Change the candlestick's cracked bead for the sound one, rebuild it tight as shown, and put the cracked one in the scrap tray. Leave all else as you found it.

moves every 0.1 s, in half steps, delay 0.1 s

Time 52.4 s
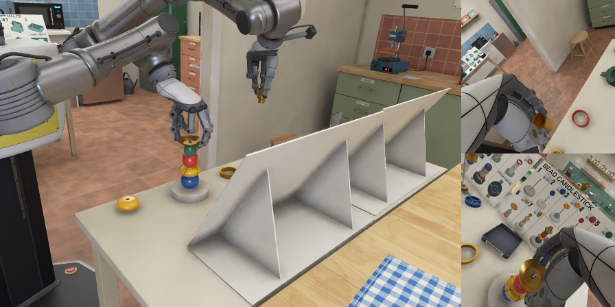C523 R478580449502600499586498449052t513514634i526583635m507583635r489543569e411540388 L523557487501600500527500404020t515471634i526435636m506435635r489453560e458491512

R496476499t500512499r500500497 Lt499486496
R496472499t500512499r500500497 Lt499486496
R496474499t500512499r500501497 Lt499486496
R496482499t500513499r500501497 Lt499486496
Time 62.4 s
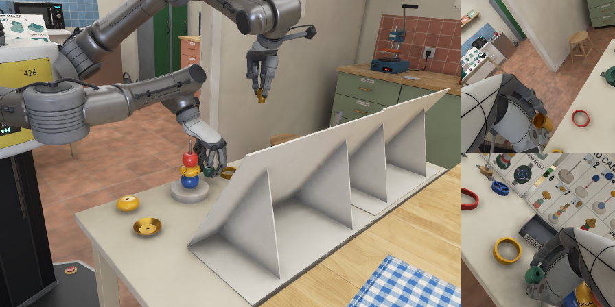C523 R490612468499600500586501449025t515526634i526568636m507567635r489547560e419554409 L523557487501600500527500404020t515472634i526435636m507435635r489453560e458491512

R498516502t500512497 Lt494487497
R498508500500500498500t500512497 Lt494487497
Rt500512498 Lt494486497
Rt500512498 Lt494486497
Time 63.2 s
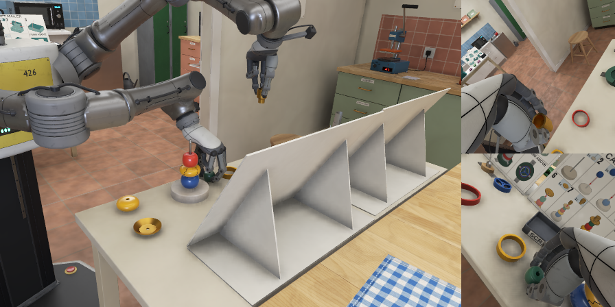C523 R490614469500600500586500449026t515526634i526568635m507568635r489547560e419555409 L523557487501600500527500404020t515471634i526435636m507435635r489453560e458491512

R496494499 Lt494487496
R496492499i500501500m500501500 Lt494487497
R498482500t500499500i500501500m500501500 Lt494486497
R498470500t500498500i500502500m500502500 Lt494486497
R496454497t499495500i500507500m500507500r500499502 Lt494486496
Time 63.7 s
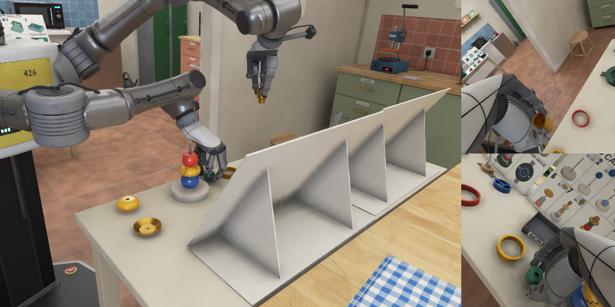C523 R490612469500600500586500449029t514524634i526570636m507569635r489547560e419553409 L523557487501600500527500404020t515472634i526436636m507435635r489453560e458491512

R494440497t499492500i500512500m500512500r500497506 Lt494486496
R489424490t498491500i500513500m500513500r500497507 Lt494486496
R485412481t498490500i500512500m500513500r500498507e493458481 Lt494487496
R477416466t499492500i500509500m500509500r500499505e489466466 Lt494487496
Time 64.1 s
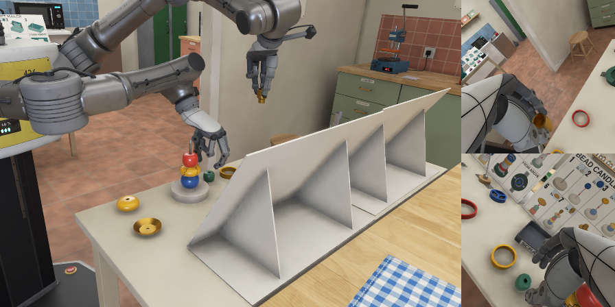C523 R490600468501600500586500449048t513517634i526581636m507581635r489544566e418547408 L523557487501600500527500404020t515471634i526436636m507435635r489453560e458491512

R468428450t499496500 Lt494486496
R461450439t500499500m500502500r500500502 Lt494486497
R458472436t500502500 Lt494486497
R464488447 Lt494486497
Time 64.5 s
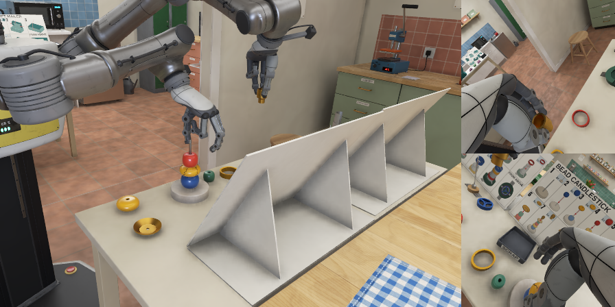C523 R484585458501600500586499449064t512510634i526590636m507589635r489543571e415539397 L523557487501600500527500404020t515472634i526436636m507435635r489453560e458491512

R474496463 Lt494486496
R485498481 Lt494486496
R493498493 Lt494486496
Lt494486496
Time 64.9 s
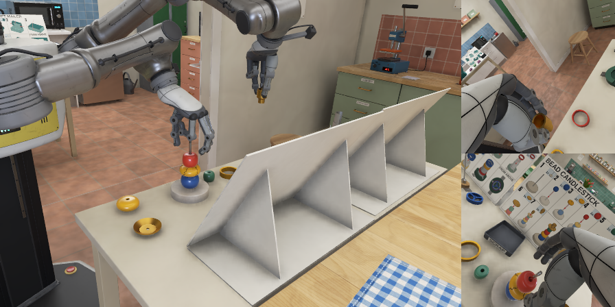C523 R478584450501600500586500449062t512511634i526590636m507590635r489543571e411538388 L523557487501600500527500404020t515471634i526436636m507435635r489453560e458491512

Lt494486496
Ri500499500m500499500 Lt494486496
R496510499t501504500i500496500m500495500 Lt494487496
R498524500i500495500 Lt494487496
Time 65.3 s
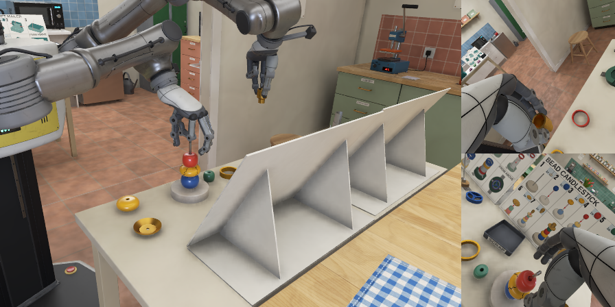C523 R478585450500600500586500449060t512512634i526589636m507588635r489543571e411539388 L523557487501600500527500404020t515472634i526436636m507435635r489453560e458491512

R498532500t501504500i500495500m500495500 Lt494486496
R498532500t501504500i500495500m500495500 Lt494486497
R496526499t501504500i500495500m500495500 Lt494486497
R496516499t501504500i500494500m500495500e502520500 Lt494486497
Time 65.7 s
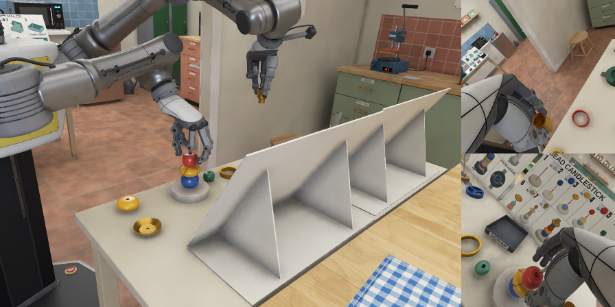C523 R479592450500600500586500449048t513518634i526582636m507581635r489543571e411543388 L523557487501600500527500404020t515472634i526436636m507435635r489453560e458491512

R496506499t501504500i500494500m500495500 Lt494486496
Rt501504500i500494500m500495500 Lt494486496
R498498500500500500500t501504500i500494500m500495500 Lt494486496
Rt501504500i500494500m500495500 Lt494486496
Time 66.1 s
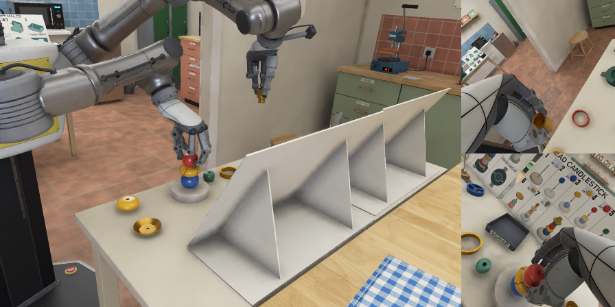C523 R479593450500600500586500449036t514522634i526574636m507575635r489543571e411544388 L523557487501600500527500404020t515471634i526436636m507435635r489453560e458491512

R496498499t501505500i500494500m500495500 Lt494486496
Rt500502499i500498499m500499499 Lt494486496
Rt500507499i499497499m500498499r500500499 Lt494486496
Rt501511498i499495498m500496498r500500497 Lt494486496
Rt501512497i499494498m500495498 Lt494486496
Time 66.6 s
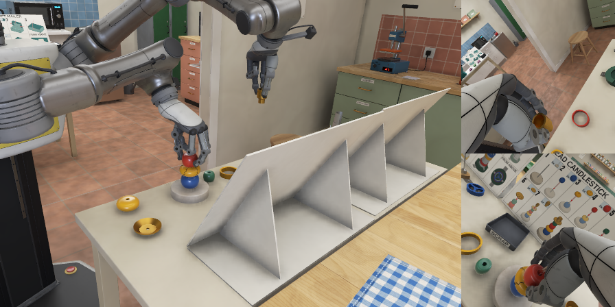C523 R478593450500600500586500449034t514523634i526572636m507574635r489543571e411544388 L523557487501600500527500404020t515471634i526435636m507435635r489453560e458491512

Rt501512497i499493498m500493498r500500497 Lt494486496
R498496500t501512498r500500497 Lt494486496
R498492500t501512498r500500497 Lt494486496
R496480499t501512498r500500497 Lt494486496
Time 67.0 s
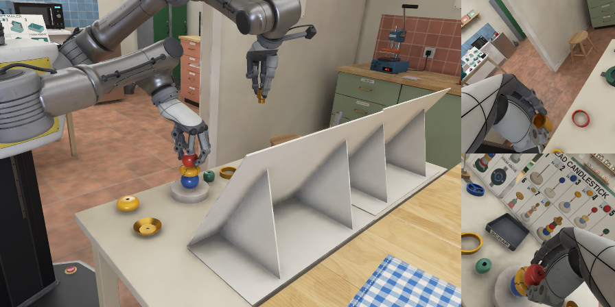C523 R479593450500600500586500449032t514524634i526572635m507573635r489543567e411544388 L523557487501600500527500404020t515471634i526435636m507435635r489453560e458491512

R496468499t501513498r500501497 Lt494486496
R496454499t501512498m500494498r500501497 Lt494486496
R496444499t501512498r500501497 Lt494486496
R496438499t501512498r500501498 Lt494486496
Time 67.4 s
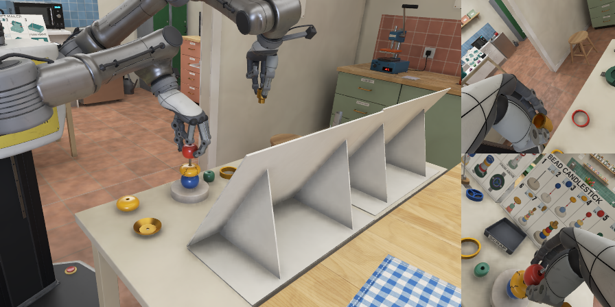C523 R479584450500600500586500449032t514524634i526572635m507573635r489544562e411538388 L523557487501600500527500404020t515471634i526435636m507435635r489453560e458491512

R496438499t501512498r500501498 Lt494486496
R496448499t501512498r500502499 Lt494486496
R496464499t501513498e499488504 Lt494486496
R498478498t501513498i499494499e502500502 Lt494486496
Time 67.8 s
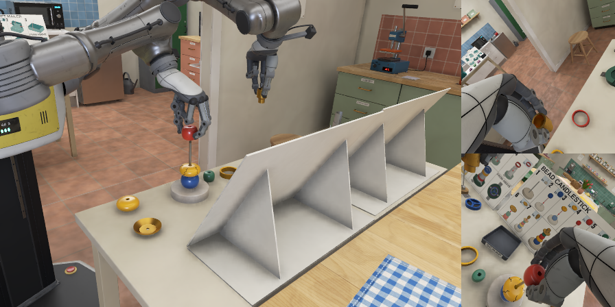C523 R478574450500600500586500449032t514524634i526572635m507573635r489546560e410533389 L523557487501600500527500404020t515471634i526435636m507435635r489453560e458491512

Rt501513497 Lt494486496
Rt501513497 Lt494486496
Rt501512497 Lt494486496
R494498501t501512497 Lt494486496
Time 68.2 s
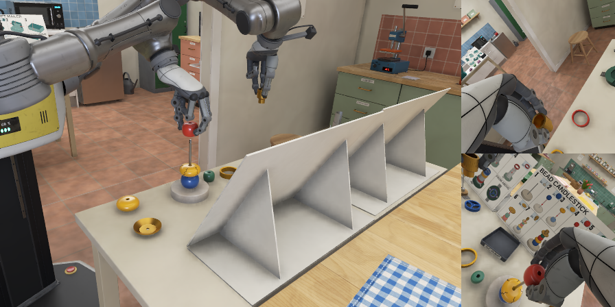C523 R479572449500600500586500449032t514524634i526572636m507573635r489547560e410532389 L523557487501600500527500404020t515471634i526435636m507435635r489453560e458491512

R481500495500504500500t501512497 Lt494486496
R463502488500508500500t501512498e489492482 Lt494487496
R446522481500512500500t501512498e482484473 Lt494487496
R435546477500518500500t501512498e480480472 Lt494486497
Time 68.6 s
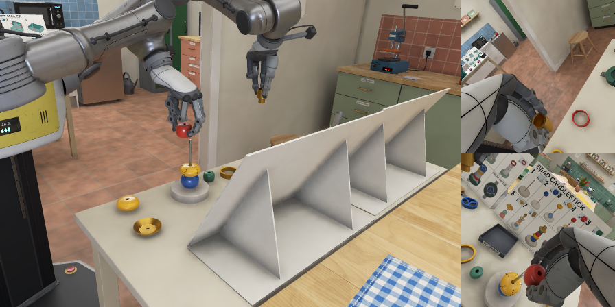C523 R472575447500600500583500444032t514524634i526571636m507573635r489547560e408530385 L523557487501600500527500404020t515472634i526436636m507435635r489453560e458491512

R437570477500522500500t501513498e487498478 Lt494486497
R448586483500522502500t501513498e496506489 Lt494486497
R460596487500522502500t501513498e504520499 Lt494486496
R465598488500522502500t501513497 Lt494486496
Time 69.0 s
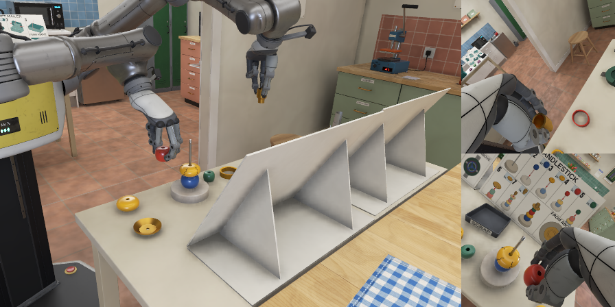C523 R461593444501600500573500432032t514524634i526572636m507573635r489547560e407531383 L523557487501600500527500404020t515472634i526436636m507435635r489453560e458491512

R473588490500520502500t501513497 Lt494486496
R481572493500516502500t501513497 Lt494486496
R486554498500510500500t501512497 Lt494486496
R492536499500506500500t501512498 Lt494486496
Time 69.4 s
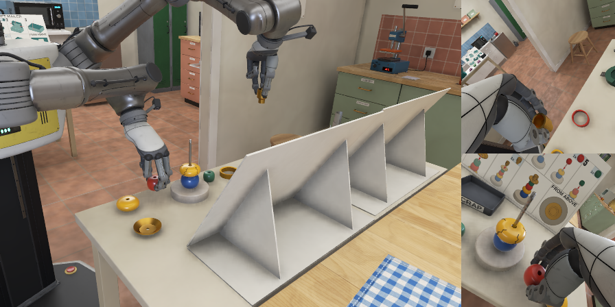C523 R457609442500600500564500423032t514524634i526572636m507573635r489547560e409540384 L523557487501600500527500404020t515471634i526435636m507435635r489453560e458491512

R494522499t501512498 Lt494486496
R496516499t501512498 Lt494486496
R496510499t501513498 Lt494486496
Rt501513498 Lt494486496
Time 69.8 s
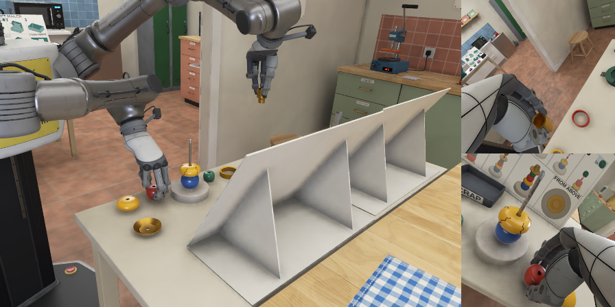C523 R457613442500600500563500423032t514524634i526572636m507573635r489547560e409543384 L523557487501600500527500404020t515471634i526435636m507435635r489453560e458491512

Rt501512498 Lt494486496
Rt501512497 Lt494486496
Rt501511498i499495499m500495499 Lt494486496
Rt500504499i500498499m500498499 Lt494486496
